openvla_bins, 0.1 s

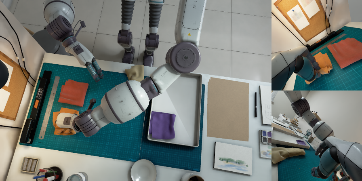R -189 -83 959, 29 64 71, 52 52 -68, 50, tips 21 23 153, 30 93 155, 6 93 155. L -319 159 1004, -9 29 95, 99 11 6, 0, tips 21 -45 154, 29 -65 155, 6 -64 155. Base. Camera 1038, 1 -29 -96

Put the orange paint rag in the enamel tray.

128 128 128 128 128 128 108 128 128 128 128 128 128 128 128 128 128 128 127 128 127 128 0 128 128 128 128 128 128 128 128 128 128 128 128
